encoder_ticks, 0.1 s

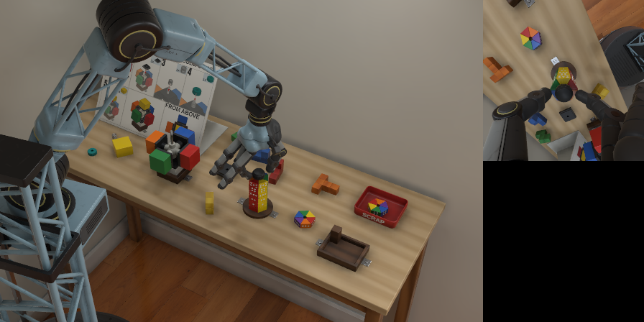R joints 77 29 33 113 -22 44 -164, 435 -455 153, 0 0 -100, -68 73 0, 44, tips 0 -35 176, 30 125 157, 0 33 178, -30 125 157. Torso joints 472. Camera -988 -895 1475, 71 25 -66, 33 -94 0
2924,2375,2422,3336,1799,2551,177,44,0,-35,176,30,125,157,0,33,178,-30,125,157,472

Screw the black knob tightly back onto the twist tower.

2922,2376,2420,3336,1799,2549,182,40,0,-32,176,30,125,157,0,30,178,-30,125,157,472
